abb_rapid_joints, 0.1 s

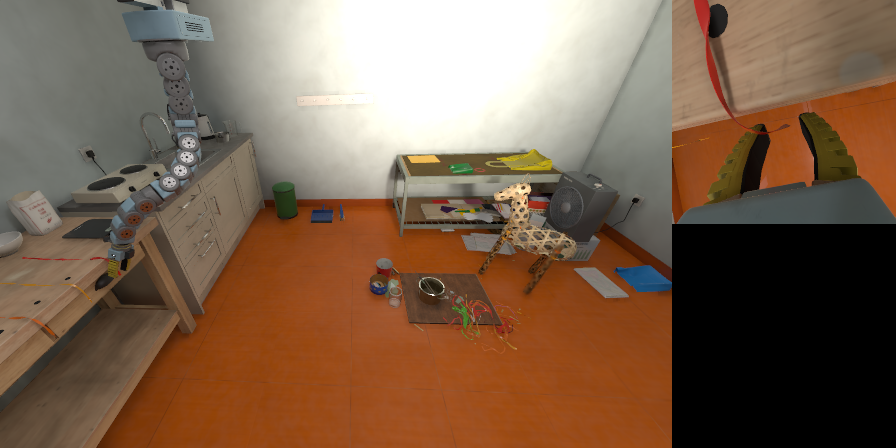R joints 60 2 -19 15 -50 -17 53, 545 -284 803, 22 -38 -90, -97 -4 -22, 43. Torso joints 486. Base. Camera 1366 771 1588, -84 -7 -54, -6 100 -4
MoveAbsJ [59.8,2.3,-19.4,15.4,-50.1,-16.9,53.0], vmax, fine, tool0;
g_MoveTo 42.5;
Set_torso [486.1];
Set_base [0.0,0.0,0.0];

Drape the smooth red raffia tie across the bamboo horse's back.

MoveAbsJ [60.7,2.5,-18.9,15.1,-48.9,-16.5,52.6], vmax, fine, tool0;
g_MoveTo 41.7;
